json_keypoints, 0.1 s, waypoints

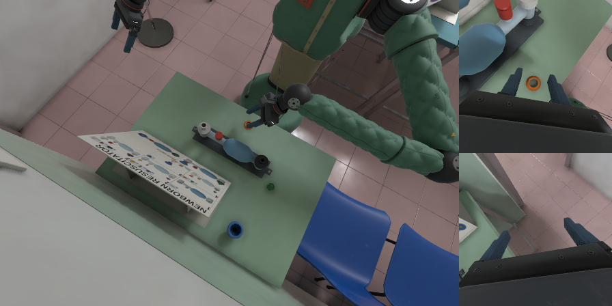R 660 -525 978, 56 -27 -79, -43 -90 0, 110. L 596 28 868, 36 -51 -78, -84 -55 -3, 52. Base. Camera 981 138 1630, -28 -12 -95, -57 82 6
{"right": {"points": [593.1, -492.4, 1072.9, 687.9, -466.0, 978.4, 631.6, -583.2, 978.6]}, "left": {"points": [552.8, 88.7, 962.0, 566.2, 7.9, 867.1, 626.8, 47.5, 869.6]}, "base": [0.0, 0.0, 0.000]}

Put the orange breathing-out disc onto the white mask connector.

{"right": {"points": [593.0, -491.9, 1073.0, 687.8, -465.6, 978.4, 631.4, -582.8, 978.7]}, "left": {"points": [546.3, 90.3, 944.9, 564.2, 8.0, 852.0, 621.7, 52.1, 852.3]}, "base": [-0.3, 0.2, 0.000]}
